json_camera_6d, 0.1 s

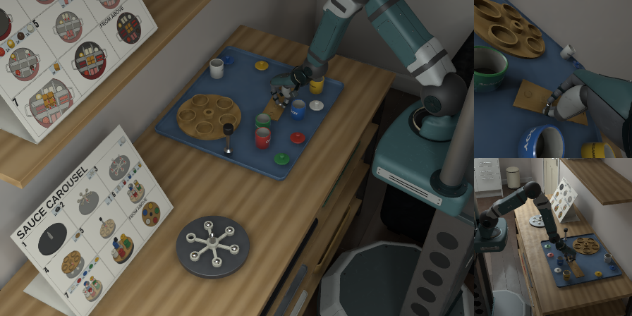R 142 -182 2166, 0 69 73, -72 -51 48, 4, tips 15 32 125, 16 59 126, 6 44 69. Base. Camera 1473, 0 -69 -73
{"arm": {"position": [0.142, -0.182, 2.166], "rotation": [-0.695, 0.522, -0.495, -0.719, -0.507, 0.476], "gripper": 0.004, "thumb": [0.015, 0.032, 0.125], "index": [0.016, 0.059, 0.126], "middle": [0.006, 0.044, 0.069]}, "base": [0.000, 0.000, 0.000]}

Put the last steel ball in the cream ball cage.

{"arm": {"position": [0.141, -0.192, 2.151], "rotation": [-0.689, 0.526, -0.498, -0.724, -0.503, 0.472], "gripper": 0.000, "thumb": [0.015, 0.041, 0.123], "index": [0.017, 0.050, 0.124], "middle": [0.006, 0.044, 0.067]}, "base": [0.000, 0.000, 0.000]}
